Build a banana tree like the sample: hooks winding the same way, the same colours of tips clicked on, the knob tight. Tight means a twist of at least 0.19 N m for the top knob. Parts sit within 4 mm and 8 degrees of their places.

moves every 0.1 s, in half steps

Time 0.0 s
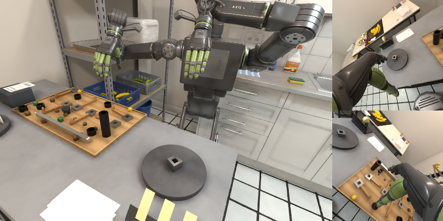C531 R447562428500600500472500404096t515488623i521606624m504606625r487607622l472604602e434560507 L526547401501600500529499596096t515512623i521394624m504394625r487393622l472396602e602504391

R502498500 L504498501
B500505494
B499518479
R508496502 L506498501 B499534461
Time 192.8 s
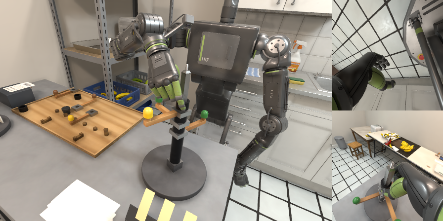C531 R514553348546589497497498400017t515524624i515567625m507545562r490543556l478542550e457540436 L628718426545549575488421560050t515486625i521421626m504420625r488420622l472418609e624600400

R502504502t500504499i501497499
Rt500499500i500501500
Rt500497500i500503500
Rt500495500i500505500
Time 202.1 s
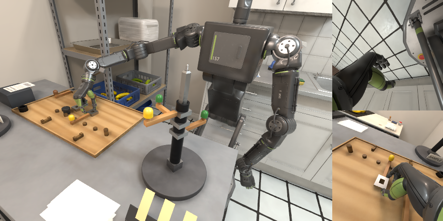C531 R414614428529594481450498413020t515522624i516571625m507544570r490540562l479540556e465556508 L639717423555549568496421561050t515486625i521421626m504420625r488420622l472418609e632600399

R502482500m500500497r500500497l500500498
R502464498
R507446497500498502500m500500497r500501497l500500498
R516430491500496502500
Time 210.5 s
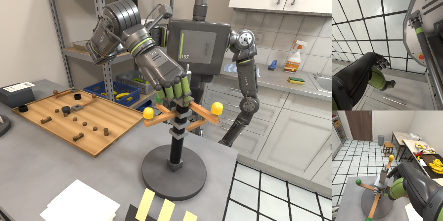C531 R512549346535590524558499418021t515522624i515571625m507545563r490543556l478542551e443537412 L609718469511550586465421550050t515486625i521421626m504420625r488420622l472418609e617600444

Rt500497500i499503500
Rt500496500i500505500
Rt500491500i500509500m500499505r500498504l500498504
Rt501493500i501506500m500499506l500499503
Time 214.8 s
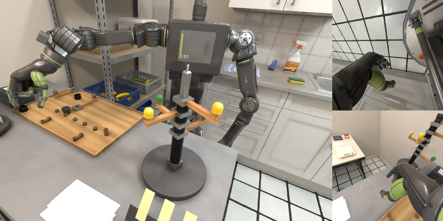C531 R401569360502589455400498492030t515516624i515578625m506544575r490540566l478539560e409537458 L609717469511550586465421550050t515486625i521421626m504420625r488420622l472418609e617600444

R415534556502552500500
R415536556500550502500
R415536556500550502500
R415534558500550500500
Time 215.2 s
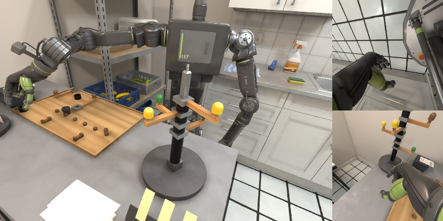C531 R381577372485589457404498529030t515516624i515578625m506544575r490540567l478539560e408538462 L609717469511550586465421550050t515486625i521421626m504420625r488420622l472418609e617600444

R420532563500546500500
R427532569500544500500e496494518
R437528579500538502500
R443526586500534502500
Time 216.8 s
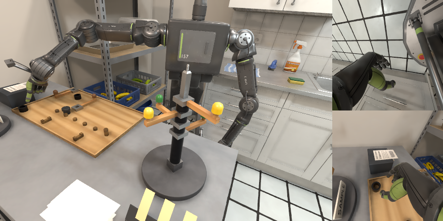C531 R343602431458588480454498589030t515516624i515578625m506544575r490540567l478539560e405531481 L609717469511550586465421550050t515486625i521421626m504420625r488420622l472418609e616600444

hold
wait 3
R505498497
hold
hold
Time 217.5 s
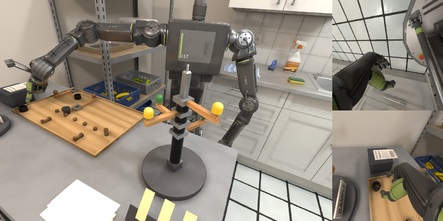C531 R343602430458589480454498589030t515516624i515578625m506544575r490540567l478539560e405531480 L609717469511550586465421550050t515486625i521421626m504420625r488420622l472418609e616600444

R502496500
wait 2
R498502498
R493510493
R486522487
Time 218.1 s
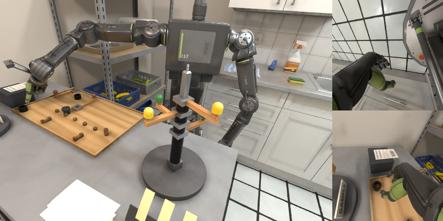C531 R343603430458589480454498589030t515516624i515578625m506544575r490540567l478539560e405532479 L609717469511550586465421550050t515486625i521421626m504420625r488420622l472418609e616600444

R479532485
R477538485
R480536488
R487526493
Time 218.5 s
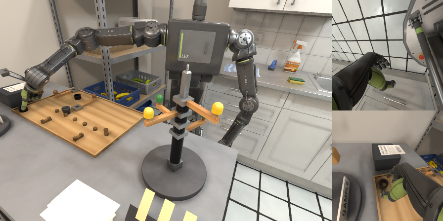C531 R338610426458589480454498589030t515516624i515578625m506544575r490540567l478539560e406539472 L609717469511550586465421550050t515486625i521421626m504420625r488420622l472418609e616600444

R493516496t500503500i500497500
R498506498t500505500i500496500
R500500500
Rt500504500i500496500
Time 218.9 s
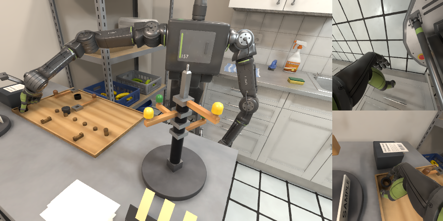C531 R336614425458589480454498589024t515520624i516574625m506544575r490540567l478539560e407542470 L609717469511550586465421550050t515486625i521421626m504420625r488420622l472418609e616600444

Ri500496500
Rt500503500
Ri499496500
Rt499503500
Rt500503500i500501500
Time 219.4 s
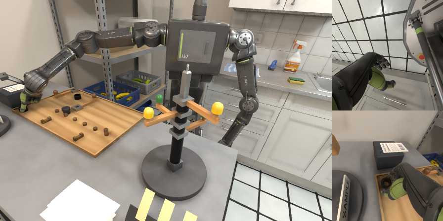C531 R336614425458588480454498589019t515523624i515571625m506544575r490540567l478539560e407542470 L609717469511550586465421550050t515486625i521421626m504420625r488420622l472418609e616600444

Rt500501500i501499500
Rt501505499i501493499m500500498r500500498l500500499
R502498502t501510498i501486497m500500497r500500497l501500497
Rt501512497i501485496m500500497r500500497
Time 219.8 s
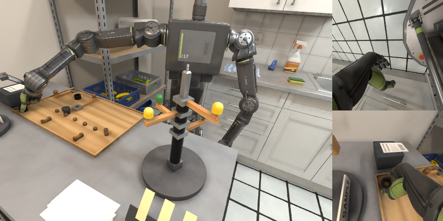C531 R336614425458588480454498589017t515524624i516569625m506544573r490540565l478539559e407542470 L609717469511550586465421550050t515486625i521421626m504420625r488420622l472418609e616600444

R502496500t501514497m500500497r500500497l501501497
R502490500i502487497m500500497r500500497l501500497
R502476498m500500497r500500497l500500498
R505458497500498502500m500500497r500500497l500500498
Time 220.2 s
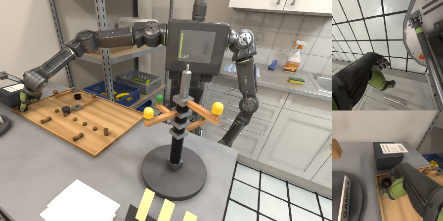C531 R336613425458589480454498589016t515525624i515568625m506544569r490540562l479540555e407541471 L609717469511550586465421550050t515486625i521421626m504420625r488420622l472418609e616600444

R510446492500496502500
R519436479500492500500m500500497r500501497l500501498
R528434461500488500500
R542442443500482500500m500500497l500501498
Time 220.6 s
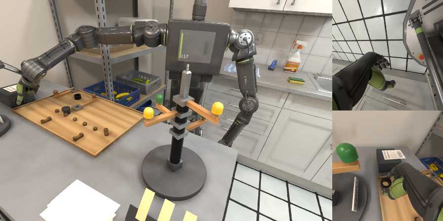C531 R340600420459588478449498586016t515525624i515568625m506544566r490541558l479540553e406536474 L609717469511550586465421550050t515486625i521421626m504420625r488420622l472418609e616600444

R551450429500476500500r500501498
R557454422500472500500
R560458418500472500500t502513497m500501499r499501499l500501499
R560458416500472498500e502502470
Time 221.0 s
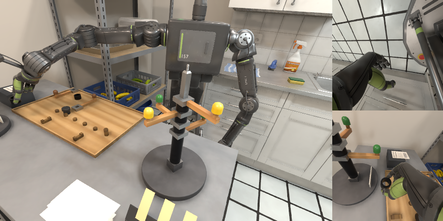C531 R351590404464588470433498574016t515525624i515568625m506544564r490541556l478541551e406536471 L609717469511550586465421550050t515486625i521421626m504420625r488420622l472418609e616600444

R562458419500472498500
R561454423500470500500r500502499
R566454428500468500500
R569448435500464500500
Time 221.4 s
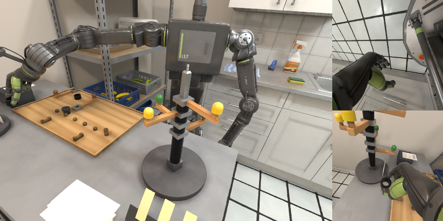C531 R363582388471589464420498560017t516525624i515568625m506545563r490543556l478542551e407536465 L609717469511549586465421550050t515486625i521421626m504420625r488420622l472418609e616600444

R571444441500460500500
R576442446500458500500
R578440451498456500500
R578438451498456500500
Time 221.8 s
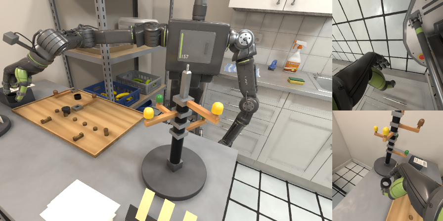C531 R381569373485589457404498529017t516525624i515568625m506545563r490543555l478542551e407535463 L609717469511549586465421550050t515486625i521421626m504420625r488420622l472418609e616600444

R578438451500456500500
R578438451500456500500
R576440450500456500500
R578440451500456500500e509490467
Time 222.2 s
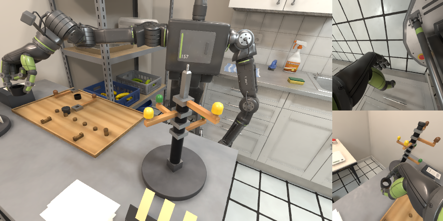C531 R396557364498589454400498501017t516525624i515568625m506545563r490543555l478542551e409535458 L609717469511549586465421550050t515486625i521421626m504420625r488420622l472418609e616600444

R579440453498456500500e509486467
R582444458498456500500
R587450465500456500500
R594456472500454500500
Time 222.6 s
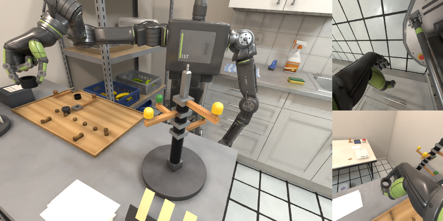C531 R417545353515589457407498464017t516525624i515568625m506545563r490543555l478542551e411532450 L609717469511549586465421550050t515486625i521421626m504420625r488420622l472418609e616600444

R598462479498454498500
R602468488498454498500
R606468491498452500500
R608470492500452500500e515492468
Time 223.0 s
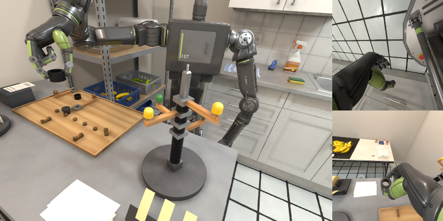C531 R439538349529589464425498434017t516525624i515568625m506545563r490543555l478542551e413532444 L609717469511550586465421550050t515486625i521421626m504420625r488420622l472418609e616600444

R608472492500454500500e517492467
R608472492498454498500e520492463
R606472491498454498500
R606470489500452500500
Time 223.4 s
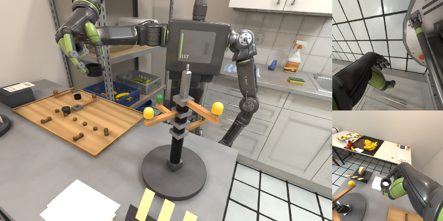C531 R462532347540588476453498412017t516525624i515568625m506545563r490543555l478542551e418530436 L609718469511549586465421550050t515486625i521421626m504420625r488420622l472418609e616600444

R608472490500452500500
R608472492498454498500
R608470492498454498500
R608470490500454500500
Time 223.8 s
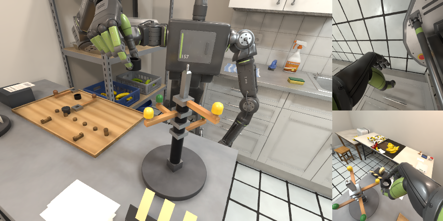C531 R483527346546588490482498402017t516525624i515568625m506545563r490543555l478542551e428528424 L609718469511549586465421550050t515486625i521421626m504420625r488420622l472418609e616600444

R604474491500456500500
R591476492500460498500
R573480495498468498500e546482467
R551484498498478500500e533484478
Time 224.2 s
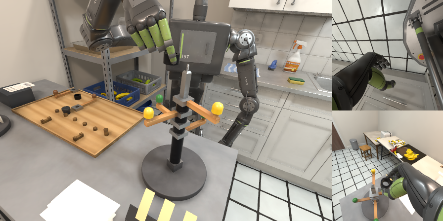C531 R506521344547588506517498401017t516525624i515568625m506545563r490543555l478542551e440525413 L609718469511549586465421550050t515486625i521421626m504420625r488420622l472418609e616600444

R531490500500488500500
hold
R502498502
R499498504498500500500
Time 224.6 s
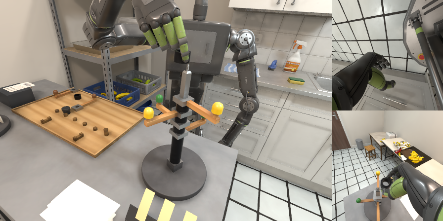C531 R510520343546588509522498403017t516525624i515568625m506545563r490543555l478542551e443524412 L609718469511549586465421550050t515486625i521421626m504420625r488420622l472418609e616600444

hold
R500498502
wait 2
R499498504
hold
Rt503514497i501487497
